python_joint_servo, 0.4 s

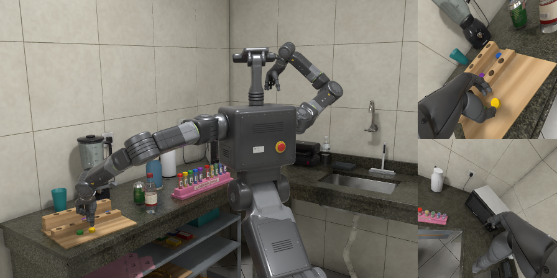R joints 126 63 -72 101 -88 106 -142, 390 -328 540, 0 0 -100, 100 0 0, 96, tips 15 -12 123, 21 106 124, 4 106 125, -13 107 122, -28 104 102. L joints 95 121 -124 85 128 -34 -62, 169 667 53, 0 0 -100, -100 -1 0, 34, tips 15 -22 124, 24 -71 126, 6 -71 125, -10 -40 66, -21 -40 59. Torso joints 329. Base. Camera -1383 804 681, 90 -39 -19, -40 -92 -1
right.servo_j([2.196, 1.107, -1.255, 1.771, -1.529, 1.852, -2.475])
right.gripper.move(0.096)
right.move_thumb(0.015, -0.012, 0.123)
right.move_index(0.021, 0.106, 0.124)
right.move_middle(0.004, 0.106, 0.125)
right.move_ring(-0.013, 0.107, 0.122)
right.move_little(-0.028, 0.104, 0.102)
left.servo_j([1.662, 2.104, -2.166, 1.483, 2.239, -0.586, -1.074])
left.gripper.move(0.034)
left.move_thumb(0.015, -0.022, 0.124)
left.move_index(0.024, -0.071, 0.126)
left.move_middle(0.006, -0.071, 0.125)
left.move_ring(-0.010, -0.040, 0.066)
left.move_little(-0.021, -0.040, 0.059)
torso.move(0.329)
base.move(0.000, 0.000, 0.000)

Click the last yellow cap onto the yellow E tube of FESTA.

left.servo_j([1.757, 2.091, -2.286, 1.436, 2.262, -0.554, -1.125])
left.gripper.move(0.035)
left.move_middle(0.006, -0.072, 0.125)
left.move_ring(-0.010, -0.040, 0.065)
left.move_little(-0.022, -0.040, 0.059)
